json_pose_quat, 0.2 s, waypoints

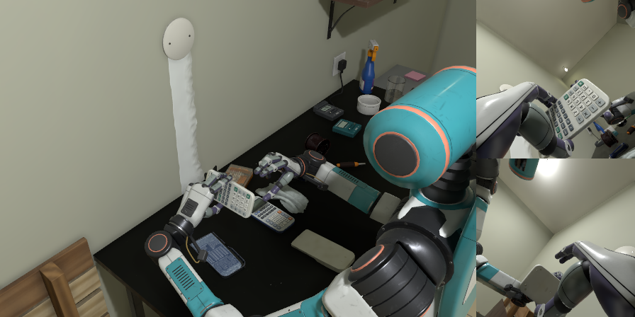R 501 -69 177, 13 96 -26, 1 26 97, 91, tips 15 -6 122, 24 100 120, 6 101 123, -9 31 79, -18 32 70. L 571 16 171, 11 -95 -29, 2 29 -96, 70, tips 15 -4 123, 24 -90 123, 6 -89 123, -8 -29 65, -17 -31 57. Camera -84 690 959, 54 -60 -59, -75 -66 -1
{"right": {"position": [0.501, -0.069, 0.177], "rotation": [0.047, 0.042, 0.791, 0.608], "gripper": 0.091, "thumb": [0.015, -0.006, 0.122], "index": [0.024, 0.100, 0.120], "middle": [0.006, 0.101, 0.123], "ring": [-0.009, 0.031, 0.079], "little": [-0.018, 0.032, 0.070]}, "left": {"position": [0.571, 0.016, 0.171], "rotation": [0.050, -0.022, 0.802, -0.595], "gripper": 0.070, "thumb": [0.015, -0.004, 0.123], "index": [0.024, -0.090, 0.123], "middle": [0.006, -0.089, 0.123], "ring": [-0.008, -0.029, 0.065], "little": [-0.017, -0.031, 0.057]}}

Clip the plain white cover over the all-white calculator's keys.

{"right": {"position": [0.482, -0.076, 0.166], "rotation": [0.046, 0.036, 0.839, 0.541], "ring": [-0.008, 0.031, 0.077], "little": [-0.018, 0.033, 0.070]}, "left": {"position": [0.567, 0.010, 0.159], "rotation": [0.055, -0.013, 0.845, -0.531], "gripper": 0.056, "thumb": [0.017, -0.040, 0.116], "index": [0.023, -0.072, 0.124], "middle": [0.006, -0.069, 0.120], "little": [-0.016, -0.031, 0.058]}}
